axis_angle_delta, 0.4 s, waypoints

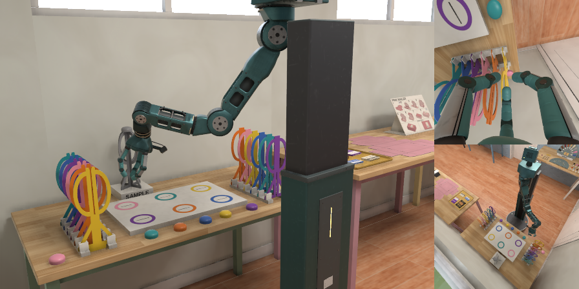R 402 405 992, 8 35 -93, -69 69 20, 25, tips 0 -21 152, 18 10 152, -18 10 152. Base. Camera -912 999 1416, 78 -59 -22, -61 -79 -2

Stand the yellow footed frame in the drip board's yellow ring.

position: 2.3 8.6 5.1; rotation: 0.02 -0.32 0.95 29.5; gripper: 2.5; thumb: 0.0 0.0 0.0; index: 0.1 0.1 0.0; middle: -0.1 0.1 0.0
base: 0.0 0.0 0.0
